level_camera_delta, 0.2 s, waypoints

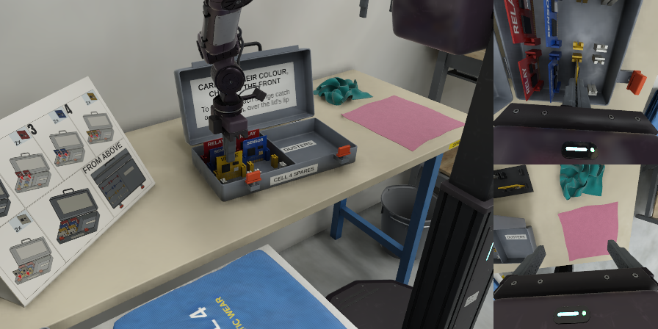R 385 309 1341, 0 100 0, 86 0 52, 110. L -44 565 941, 0 100 1, 45 1 -89, 1. Base. Camera 638, 0 53 85, 100 0 0

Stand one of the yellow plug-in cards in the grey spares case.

R500500500500500500500 L500500500500500500521 B500500500
